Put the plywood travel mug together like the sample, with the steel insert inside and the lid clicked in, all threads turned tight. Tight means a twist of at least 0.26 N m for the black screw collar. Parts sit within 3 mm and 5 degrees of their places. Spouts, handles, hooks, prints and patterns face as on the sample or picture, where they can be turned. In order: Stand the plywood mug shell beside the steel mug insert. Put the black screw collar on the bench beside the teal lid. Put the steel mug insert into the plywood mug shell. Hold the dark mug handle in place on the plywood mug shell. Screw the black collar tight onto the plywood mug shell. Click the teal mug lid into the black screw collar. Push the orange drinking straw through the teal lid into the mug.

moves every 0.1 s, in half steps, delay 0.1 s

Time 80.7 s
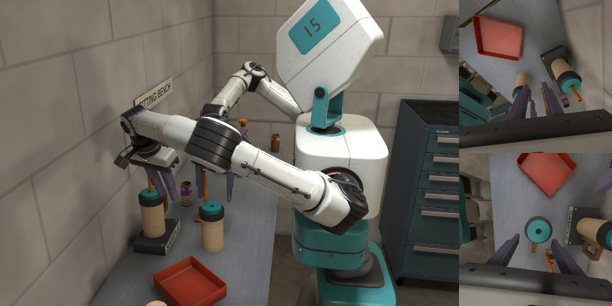C523 R490647506500600499404500526080e520568573 L458634486517593531412500548033e493564404

R537444573 L540490594
R539444575 L538492596
R537446576e567496556 L538494596
R537446576e568500550 L540498594
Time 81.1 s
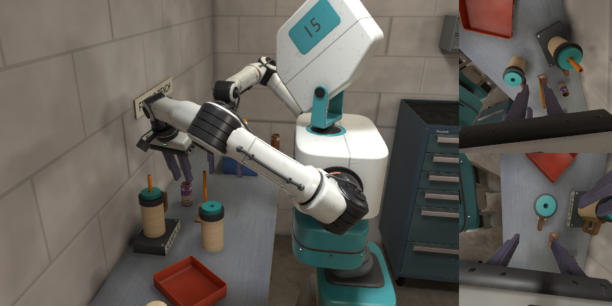C523 R498635522499600499404500526080e533567587 L467632507518593531412501548033e493562419

R537444576e567506546 L540500594
R539444575e566510541 L538502596
R536450571e558514535 L536504590
R529462559e543516527 L531510575
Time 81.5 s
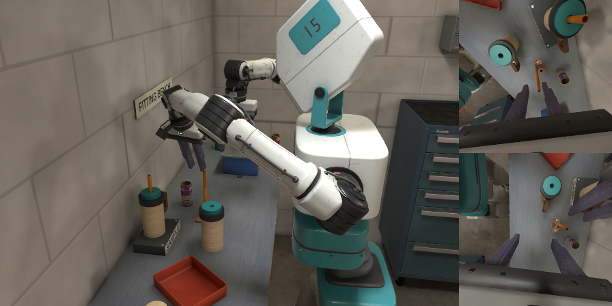C523 R507622539499600499404500526080e549568599 L476632528518593531412501548033e495563437

R519478541e530510517 L523516556
R508494519 L512516529
R502504506 L502510509
hold
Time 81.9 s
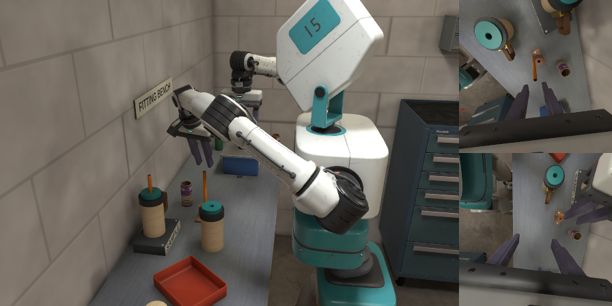C523 R510619547500600499403500526080e557571603 L480635538517593531412500548033e497566448

hold
hold
L500512500
L498528501
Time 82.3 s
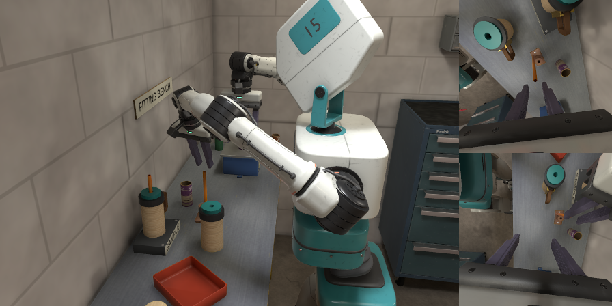C523 R510619547500600499404500526080e557571603 L480635538517593531412500548033e497566447

L498544501
L500552500
L500544500
L499528498
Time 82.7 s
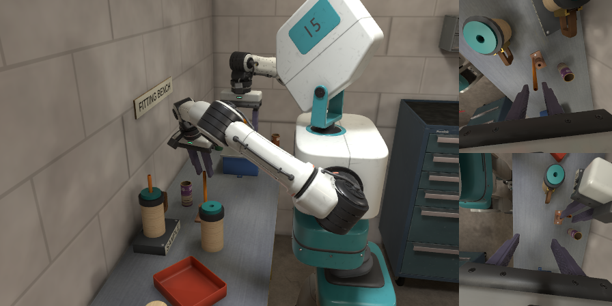C523 R510619547500600499404500526080e557571603 L480645538518593531412500548033e495569448

L500514500
L500504500
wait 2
L500498500500500500476
hold
L500500500
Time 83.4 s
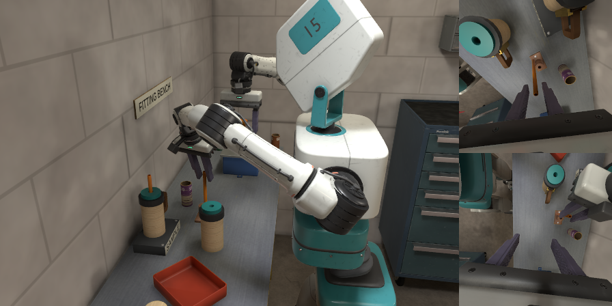C523 R510619547500600499404500526080e557571603 L480648538517593531412500548033e495571448

hold
hold
L500500500500500500497
hold
hold
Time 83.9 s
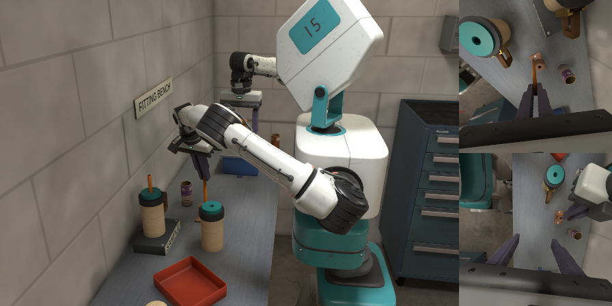C523 R510619547500600499404500526080e557571603 L480648538517593531412500548010e495571448

L500492500
L500474500
L500450497
L502426490
L505412478
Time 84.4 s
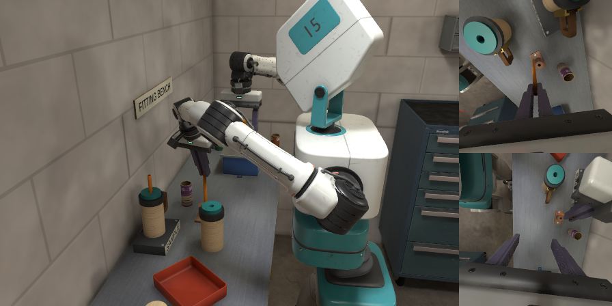C523 R510619547500600499404500526080e557571603 L480642538517593531412500548010e496568447

L508408462
L510412453e521450456
L511414447
L511422444
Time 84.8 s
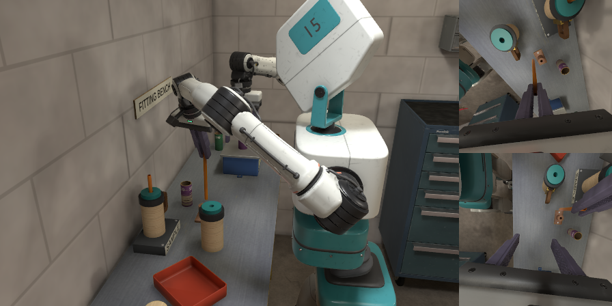C523 R510619547500600499404500526080e557571603 L482622530517593532412500548010e499558440

L513432440
L516454429
L518480415
L516500416
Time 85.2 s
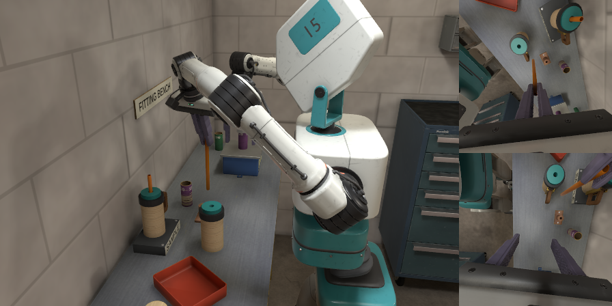C523 R510619547500600499404500526080e557571603 L484608517517593532412500548010e503550426

L513510432
L508516457
L505520481
L501516494
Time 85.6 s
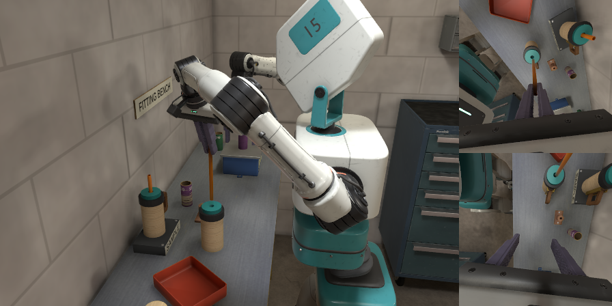C523 R510619547500600499404500526080e557571603 L487609502517593532412500548010e505549411

hold
hold
hold
hold
L498504501
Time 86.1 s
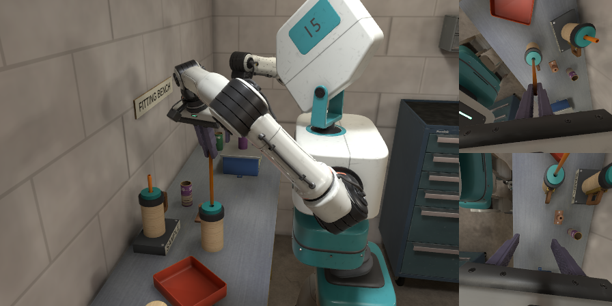C523 R510619547500600499404500526080e557571603 L487611501517593531412500548010e504549410

L498508501
L498510501
L499510498
L499512498
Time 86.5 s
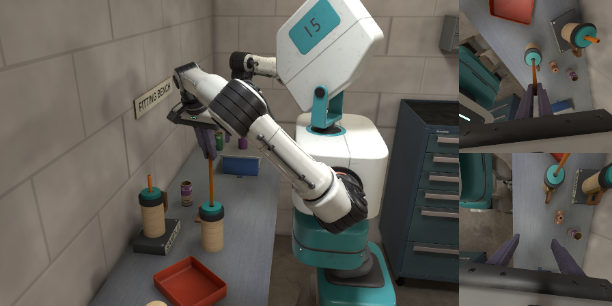C523 R510619547500600499404500526080e557571603 L487613501517593531412500548010e504550410

L500512500
L500510500
L500512500
hold
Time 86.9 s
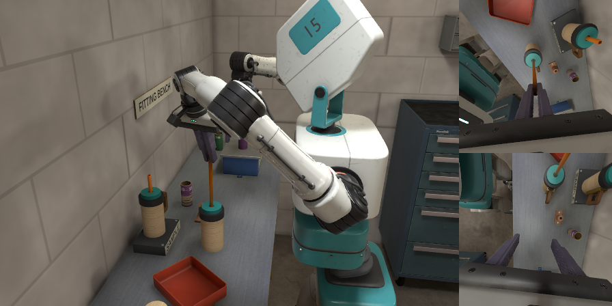C523 R510619547500600499404500526080e557571603 L487615501517593532412500548010e503550410

hold
hold
L500516500
L500530500
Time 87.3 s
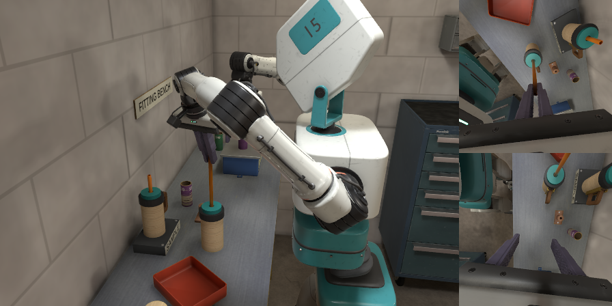C523 R510619547500600499404500526080e557571603 L487615501517593532412500548010e503550410

L500544500
L500558500
L500564500
L500566500
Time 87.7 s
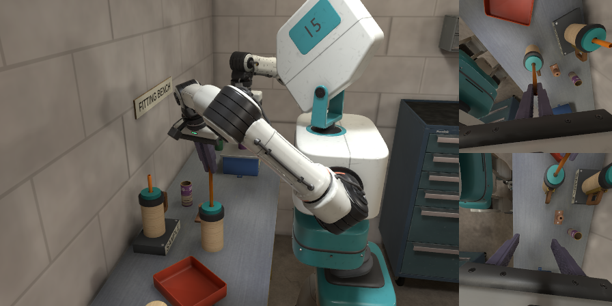C523 R510619547500600499404500526080e557571603 L487625501517593532412500548010e501552410

L500566500
L500566500
L500566500
L500560500
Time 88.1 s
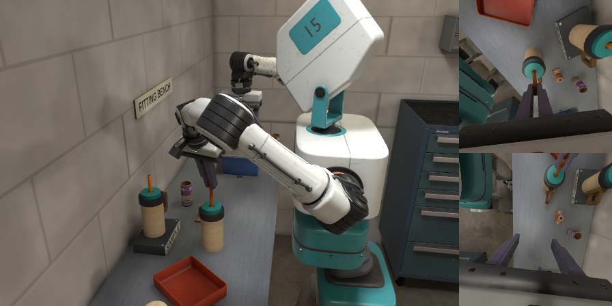C523 R510619547500600499404500526080e557571603 L487637501517593532412500548010e498556410

L500546500
L501532502
hold
L500510500
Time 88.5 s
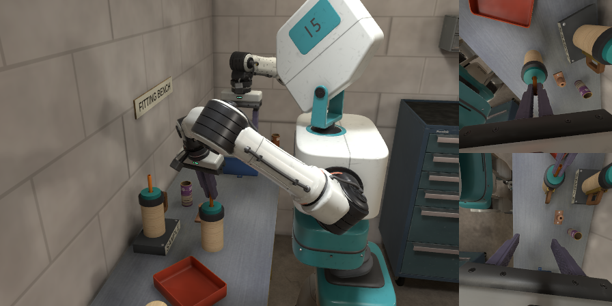C523 R510619547500600499404500526080e557571603 L487645501517593532412500548010e496559411

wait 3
L500508500
L500512500
L500518500
L500522500
